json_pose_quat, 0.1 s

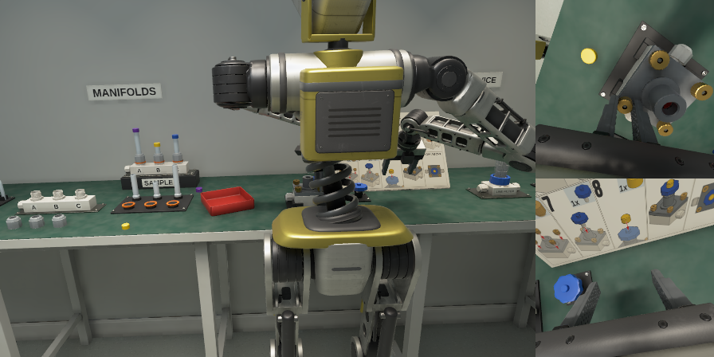R 391 -280 105, 52 -1 -85, -2 -100 0, 76. L 345 -15 74, -1 0 -100, 94 34 -1, 20. Base. Camera -751 155 451, 95 0 -30, -1 -100 -3
{"right": {"position": [0.391, -0.280, 0.105], "rotation": [0.004, 0.963, -0.010, 0.271], "gripper": 0.076}, "left": {"position": [0.345, -0.015, 0.074], "rotation": [0.003, -0.576, -0.818, 0.003], "gripper": 0.020}, "base": [0.000, 0.000, 0.000]}

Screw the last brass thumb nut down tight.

{"right": {"position": [0.392, -0.280, 0.105]}, "left": {"position": [0.346, -0.014, 0.074], "rotation": [0.003, -0.491, -0.871, 0.003], "gripper": 0.030}}
